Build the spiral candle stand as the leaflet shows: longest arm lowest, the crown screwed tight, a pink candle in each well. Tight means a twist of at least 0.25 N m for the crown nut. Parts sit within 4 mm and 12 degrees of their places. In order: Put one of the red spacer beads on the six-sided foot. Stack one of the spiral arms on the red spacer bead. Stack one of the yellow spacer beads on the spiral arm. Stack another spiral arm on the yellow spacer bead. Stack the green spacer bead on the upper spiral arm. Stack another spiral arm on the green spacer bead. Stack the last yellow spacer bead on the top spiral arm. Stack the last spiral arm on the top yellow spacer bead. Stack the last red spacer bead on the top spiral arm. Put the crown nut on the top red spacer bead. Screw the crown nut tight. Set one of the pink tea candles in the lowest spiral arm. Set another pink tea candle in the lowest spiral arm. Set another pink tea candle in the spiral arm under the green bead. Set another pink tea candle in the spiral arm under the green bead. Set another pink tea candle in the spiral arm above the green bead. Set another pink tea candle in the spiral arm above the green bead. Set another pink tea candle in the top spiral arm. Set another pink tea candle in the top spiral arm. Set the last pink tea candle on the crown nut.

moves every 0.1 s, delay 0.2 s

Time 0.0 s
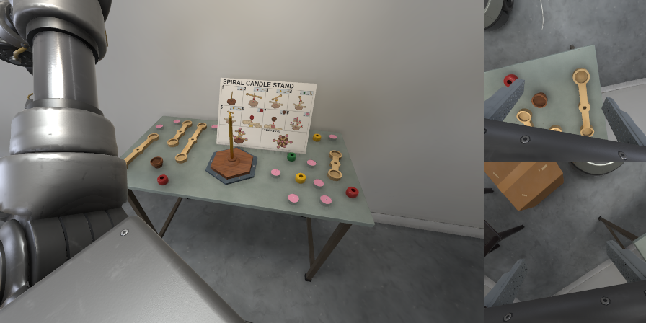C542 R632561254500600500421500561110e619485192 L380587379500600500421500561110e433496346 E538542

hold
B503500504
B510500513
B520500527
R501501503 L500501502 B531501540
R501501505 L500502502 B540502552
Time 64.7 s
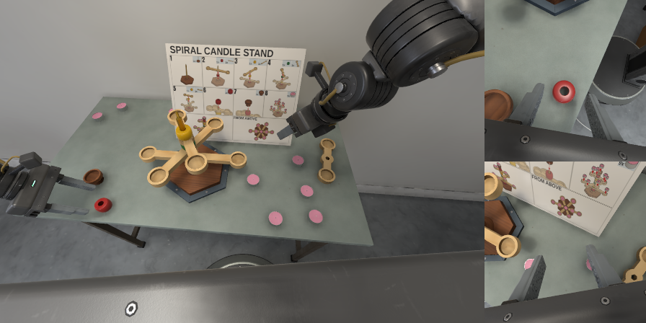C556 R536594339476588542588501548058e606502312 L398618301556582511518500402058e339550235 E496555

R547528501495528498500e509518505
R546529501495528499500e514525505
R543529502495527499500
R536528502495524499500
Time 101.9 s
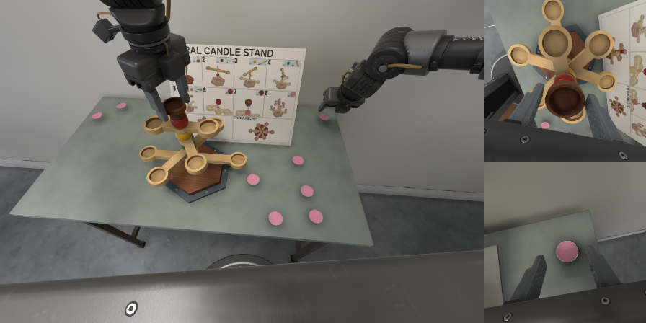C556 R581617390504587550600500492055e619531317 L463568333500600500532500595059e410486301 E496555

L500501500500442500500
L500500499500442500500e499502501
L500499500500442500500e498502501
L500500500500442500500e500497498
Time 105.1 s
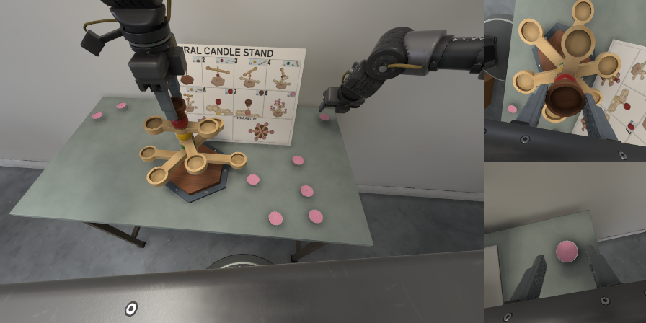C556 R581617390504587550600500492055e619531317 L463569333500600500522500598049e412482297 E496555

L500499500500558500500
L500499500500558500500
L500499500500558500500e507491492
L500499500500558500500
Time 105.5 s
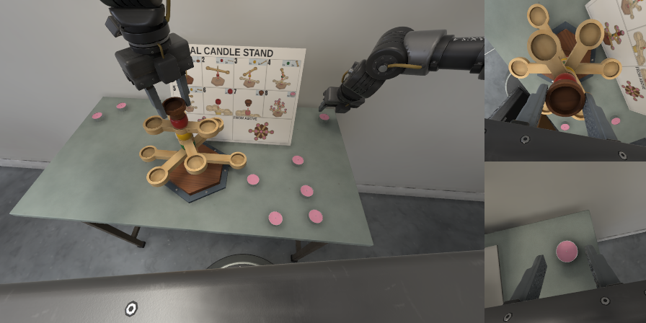C556 R581617390504587550600500492055e619531317 L463569333500600500586500551049e414479294 E496555

L500499500500558500500
L500499500500558500500
L500499500500558500500e500499499
L500499500500558500500
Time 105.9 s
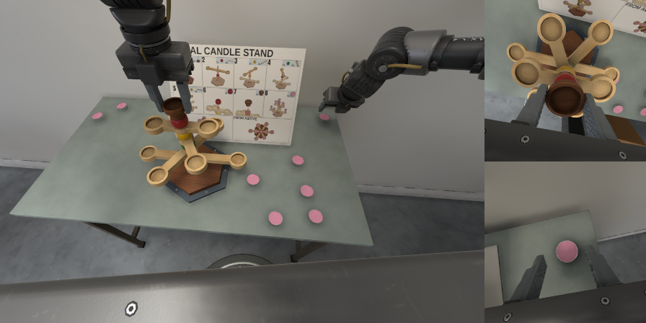C556 R581617390504587550600500492055e619531317 L463569333500600500596500471049e416476292 E496555

L500499500500558500500e498501501
L500499500500559500500
L500499500500559500500
L500499500500558500500e498502501
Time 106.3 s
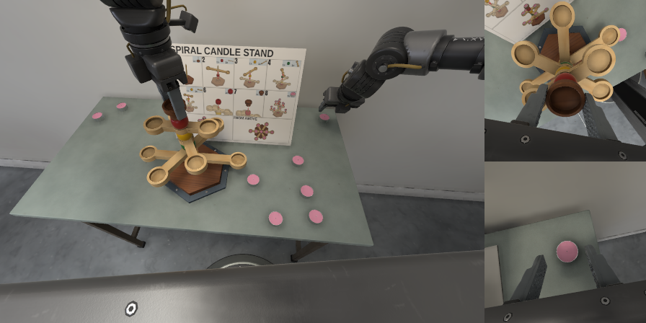C556 R581617390504587550600500492055e619531317 L463569333500600500544500410049e416476292 E496555

L500499500500558500500
L500499500500557500500
L500499500500558500500e499500500
L500499500500558500500
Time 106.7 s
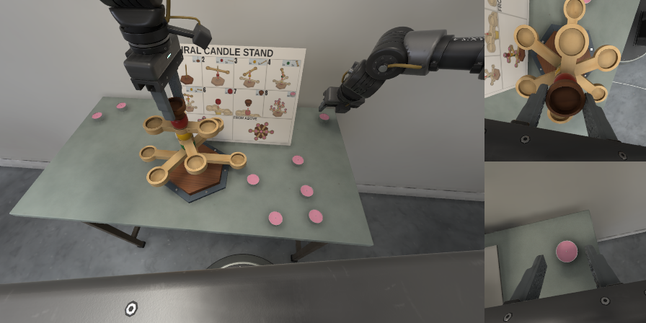C556 R581617390504587550600500492055e619531317 L463569333500600500464500407049e417476291 E496555

L500499500500558500500
L500499499500554500510
L500499499500535500500
L500499500500515500500
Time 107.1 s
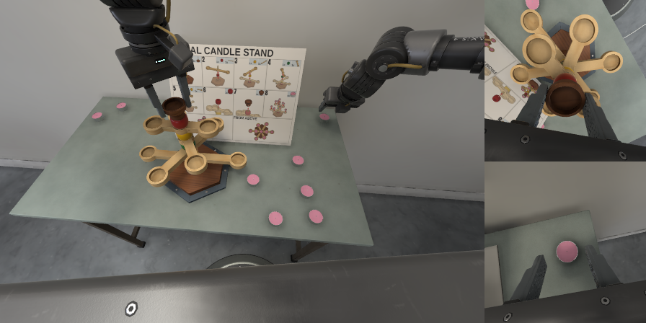C556 R581617390504587550600500492055e619531317 L463569333500600500408500462049e417475291 E496555

hold
L500500500500496500500
L500500500499477500500
L500500500500456500500
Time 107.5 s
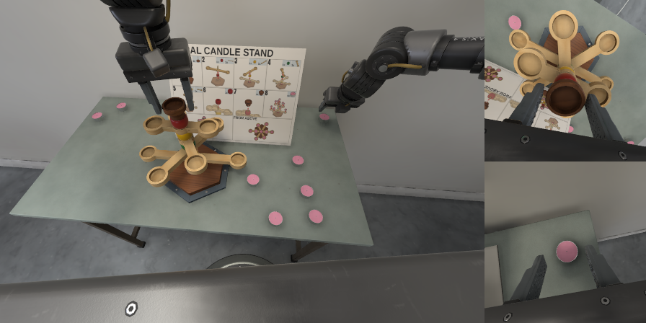C556 R581616390504587550600500492055e619531317 L463568333500600500401500483059e417475291 E496555

L500500500500444500500e494505505
L499500499500443500500
L499500499500442500500
L500500500500441500500
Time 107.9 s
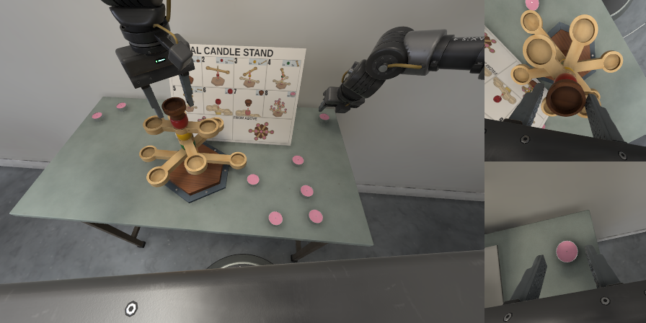C556 R581617390504587550600500492055e619531317 L463568333500600500429500430059e415477293 E496555

L500500500500442500500e495506505
L500500500500443500500
L500500499500443500500
L500499500500441500500
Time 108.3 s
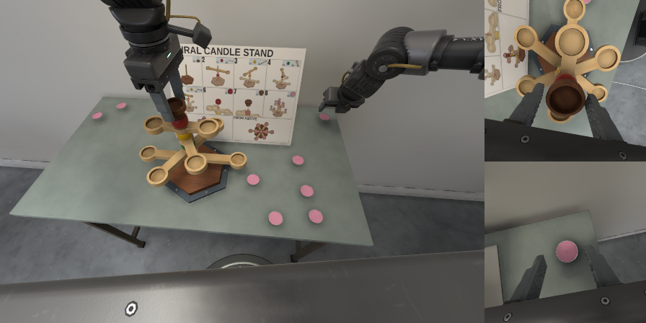C556 R581617390504587550600500492055e619531317 L463568333500600500503500400059e413480295 E496555

L500500500500442500500e497505504
L500500500500442500500
L500500500500442500500
L500499500500442500500
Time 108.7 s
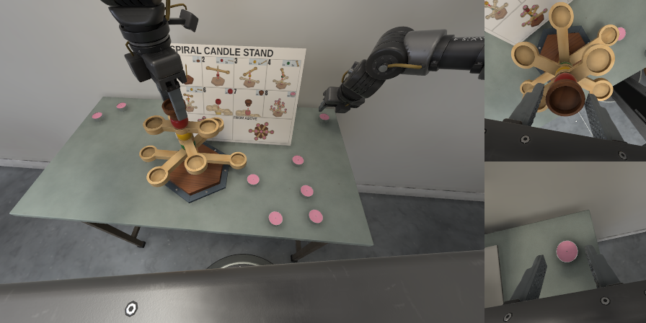C556 R581617390504587550600500492055e619531317 L463568333500600500576500434059e411483297 E496555

L500500500500443501500e498505505
L500500500500442501500
L501500499500442500500
L500500499500442500500e498504503
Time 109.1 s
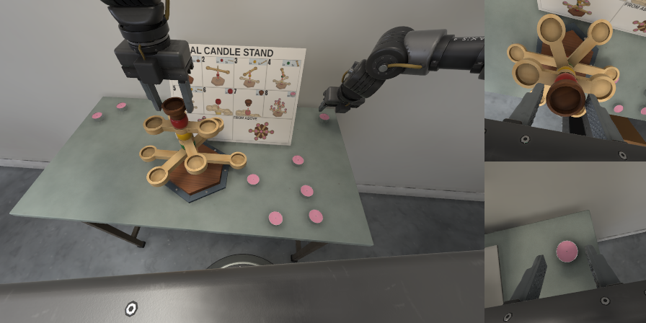C556 R581617390504587550600500492055e619531317 L463568333500600500599500511059e410486300 E496555

L499500500500443500500e502496497
L500500500500442500500
L501499499500442500500
L500499500500442500500e501498499
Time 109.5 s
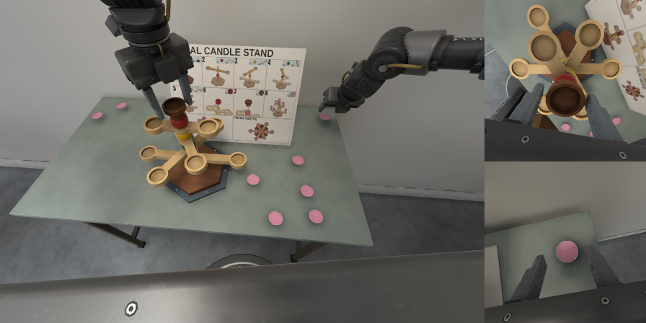C556 R581617390504587550600500492055e619531317 L463568333500600500560500580059e410486300 E496555

L499500501500442500500e502495496
L500500500500443500500
L500500499500443500500e498504502
L500500500500442500500e500498498
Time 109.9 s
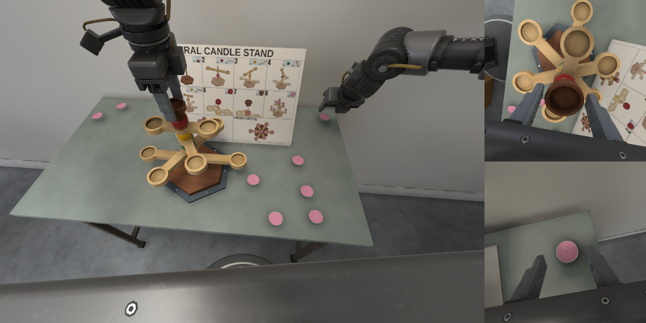C556 R581617390504587550600500492055e619531317 L463568333500600500481500598059e410486300 E496555

L500500500500441500500
L500499499500446500500e499502502
L500499499500466500500
L499500500500486500500
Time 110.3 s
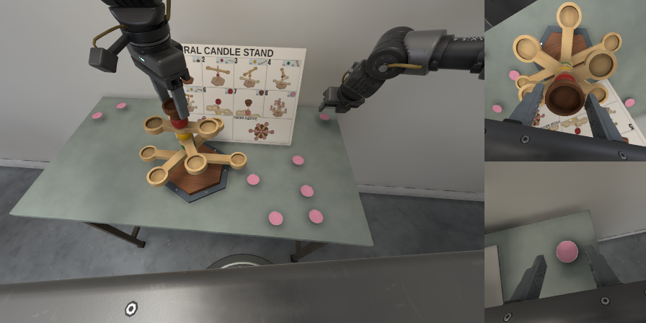C556 R581617390504587550600500492055e619531317 L463568333500600500415500553059e410487301 E496555

hold
L500500500500500500460
L500500500500501500460
L500500500500501500460
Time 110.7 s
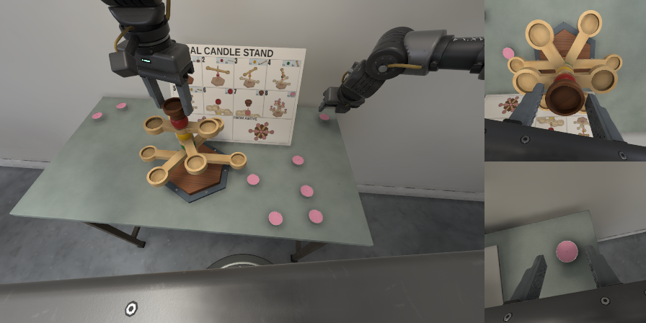C556 R581617390504587550600500492055e619531317 L463568333500600500406500534059e409487301 E496555

L500500500500500500490
L500500500500500500490
L500500500500500500490
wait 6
L500501500
hold
hold
L500501500500523500504
L500501500500546500500e501495496
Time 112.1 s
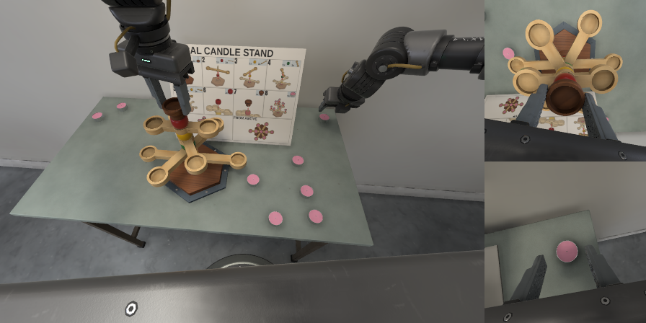C556 R581617390504587550600500492055e619531317 L463568333500600500406500534049e409487301 E496555

L500501500500557500500
L500501500500558500500e503493494
L500501500500558500500
L500501500500559500500
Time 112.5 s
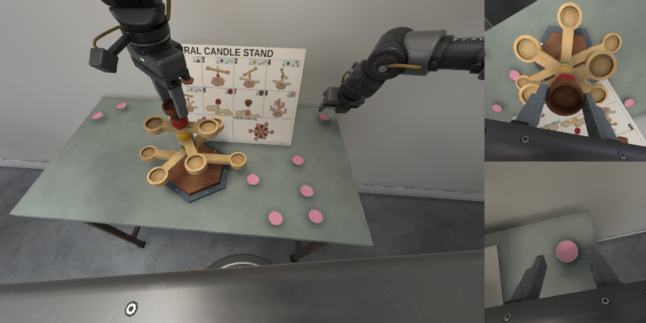C556 R581617390504587550600500492055e619532317 L463568333500600500443500582049e410485299 E496555

L500501500500557500500e505493494
L500501500500558500500
L500501500500558500500
L500501500500557500500e506492494
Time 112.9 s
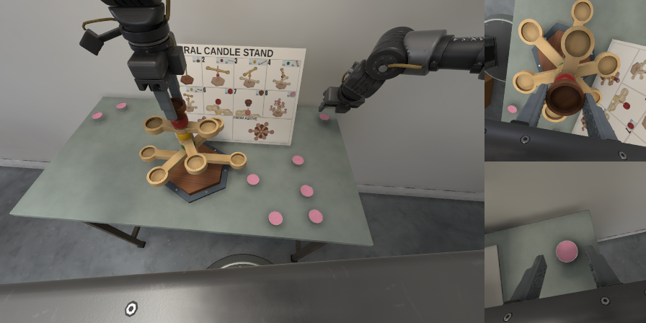C556 R581616390504587550600500492055e619531317 L463568333500600500522500598049e412482297 E496555

L500501500500558500500
L500501500500559501500
L500501500500558501500
L500501500500557500500e506493494
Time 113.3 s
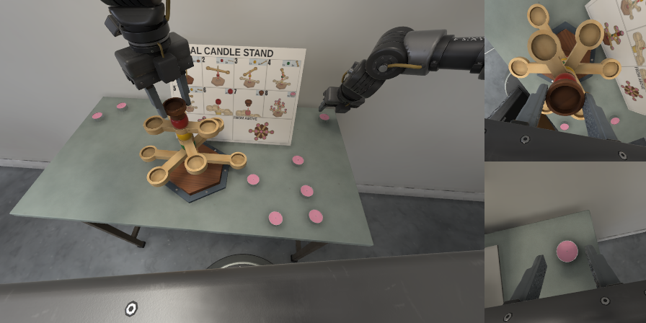C556 R581617390504587550600500492055e619531317 L463568333500600500586500550049e414479295 E496555

L500501500500558500500
L500501500500558500500
L500501500500558500500e502499499
L500501500500559500500
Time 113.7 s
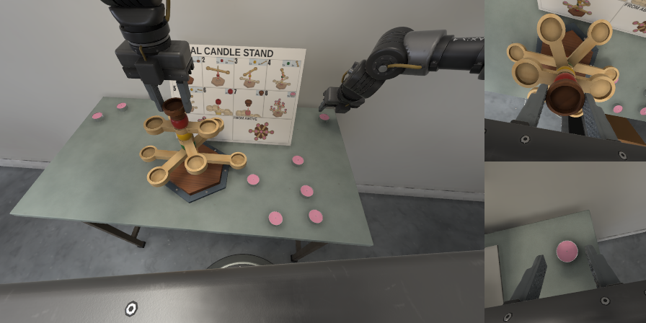C556 R581617390504587550600500492055e619531317 L463568333500600500596500472049e416477292 E496555

L500501500500558500500
L500501500500558500500e499501501
L500501500500558500500
L500501500500558500500
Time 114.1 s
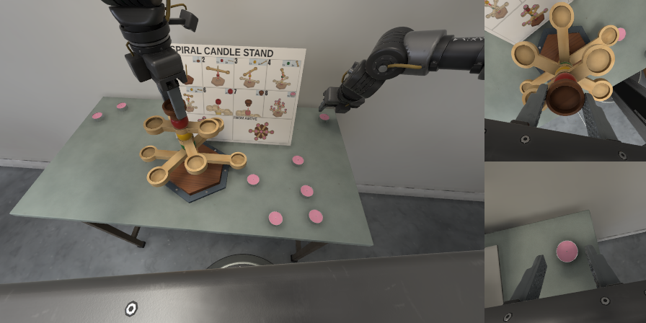C556 R581617390504587550600500492055e619531317 L463568333500600500544500410049e416476292 E496555

L500501500500558500500e498502502
L500502500500557500500
L500502500500557499500
L500502500500558499500
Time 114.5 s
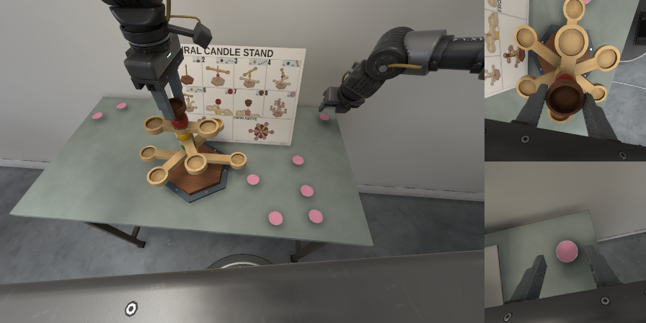C556 R581617390504587550600500492055e619531317 L463568333500600500464500407049e416476292 E496555

L500502500500558500500
L500502500500554500510
L500502500500535500500
L500501500500514500500
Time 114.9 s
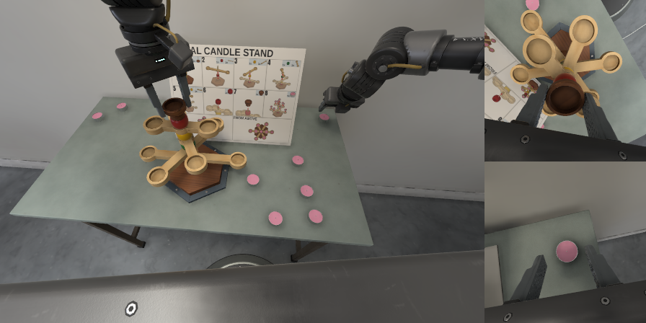C556 R581617390504587550600500492055e619531317 L463568333500600500407500462049e418474290 E496555

hold
L500500500500496500500
L500500500500477500500e498500500
L500500500500456500500
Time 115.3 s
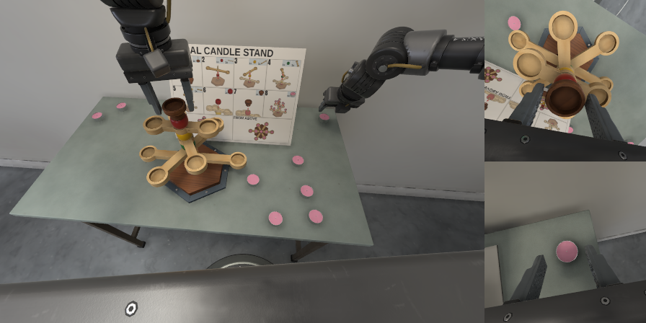C556 R581617390504587550600500492055e619531317 L463569333500600500402500481059e419474290 E496555

L500499500501445500500
L500500500501443500500
L499500500500442500500
L500500500500441499500e494506506
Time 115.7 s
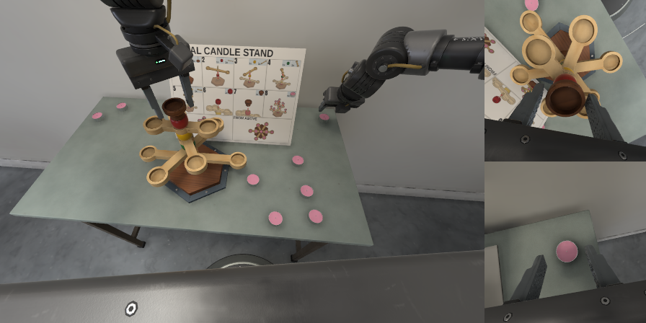C556 R581617390504587550600500492055e619531317 L463569333500600500429500430059e416476292 E496555

L500500500500442500500
L500500499500442500500
L500500500500442500500
L500500500500443500500e496506505
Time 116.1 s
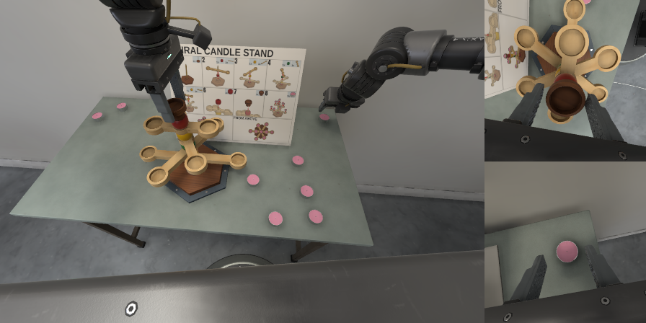C556 R581617390504587550600500492055e619531317 L463569333500600500504500400059e414479294 E496555

L500500500500442500500
L500500499500442500500
L500500499500442500500
L500500500500442500500e497506505
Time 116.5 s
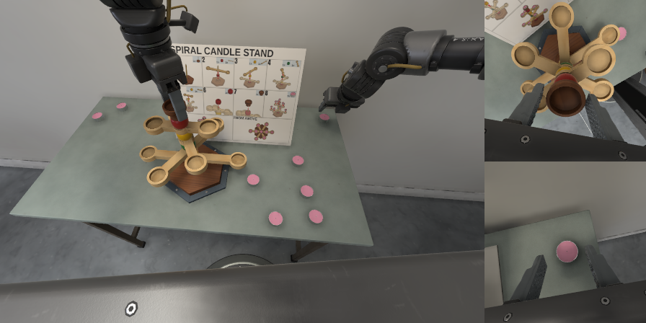C556 R581617390504587550600500492055e619531317 L463569333500600500576500434059e412482297 E496555

L500500501500442500500
L500500500500442500500
L500500500500443500500e498506505
L500500500500442500500
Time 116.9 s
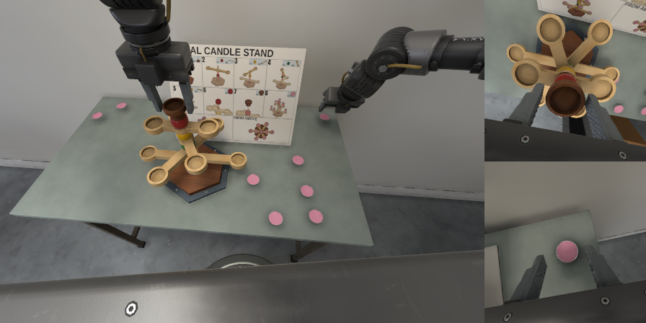C556 R581617390504587550600500492055e619531317 L463569333500600500599500511059e410485299 E496555

L500500499500442500500
L500500499500443500500e499503503
L499500500500443500500e502497498
L500500500500442500500
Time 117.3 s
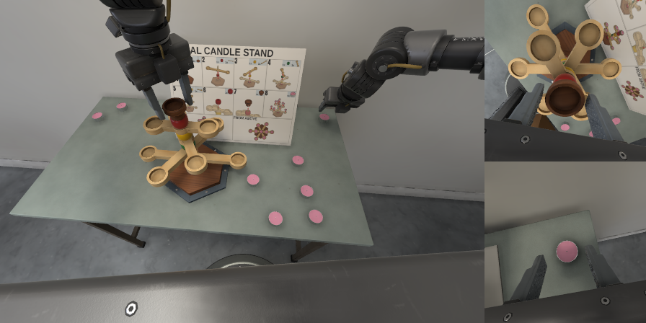C556 R581617390504587550600500492055e619531317 L463569333500600500559500581059e409487301 E496555

L500500500500442500500e500503502
L500500500500443500500e502497498
L500500500499442500500e502497498
L500499499500442500500
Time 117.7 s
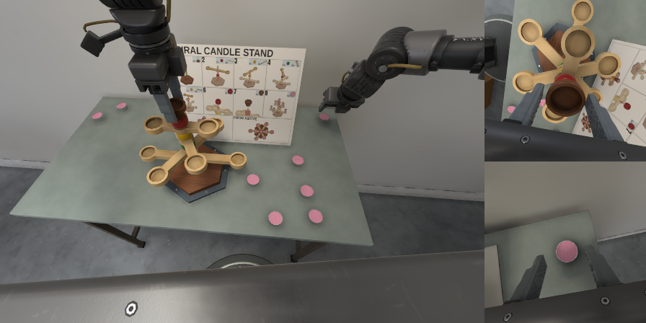C556 R581617390504587550600500492055e619531317 L463569333500600500481500598059e410487301 E496555

L500500499500443500500
L500500500500447500500e497505504
L499500501500465500500
L500500500
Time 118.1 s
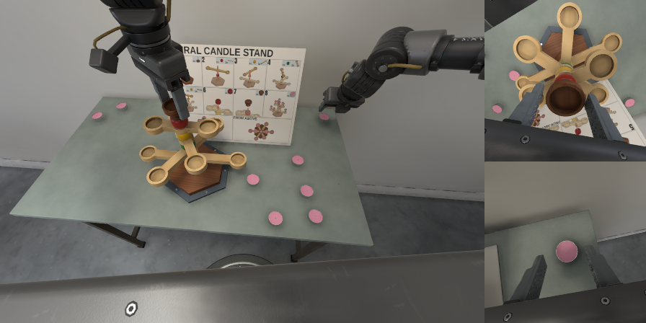C556 R581617390504587550600500492055e619531317 L463569333500600500416500554059e409488302 E496555

L500500499500497500500
L500500500500500500495
hold
L500500500500500500495
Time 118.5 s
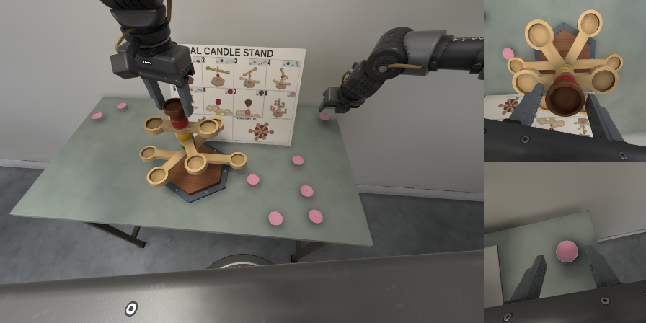C556 R581617390504587550600500492055e619531317 L463569333500600500406500534059e409488302 E496555

L500500499500500500495
hold
hold
L500500500500500500495
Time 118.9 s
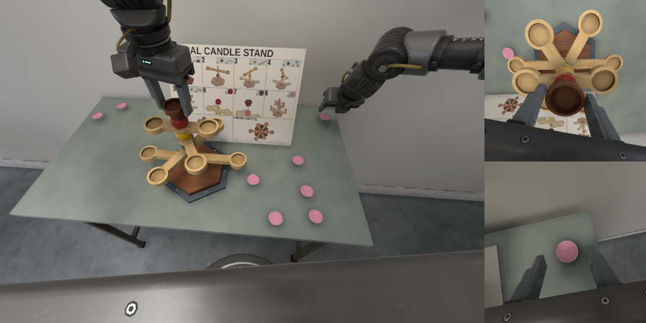C556 R581617390504587550600500492055e619531317 L463569333500600500406500534050e409489302 E496555

hold
L500500500500500500495
L500500500500500500504
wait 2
L500500500500522500500
L500500500500544500500e501495495
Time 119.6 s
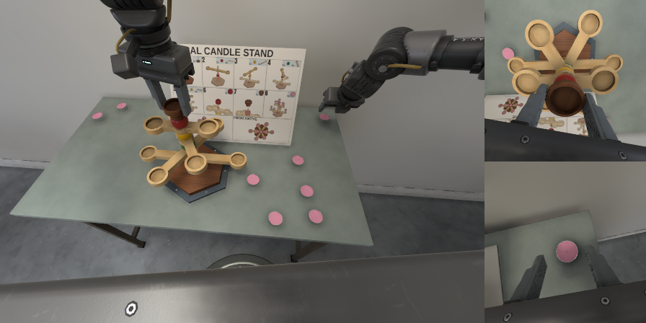C556 R581617390504587550600500492055e619531317 L463569333500600500406500534049e409489302 E496555

L500500500500554500500
L500500500500555500500
L500500500500555500500e503493495
L500500500500555500500
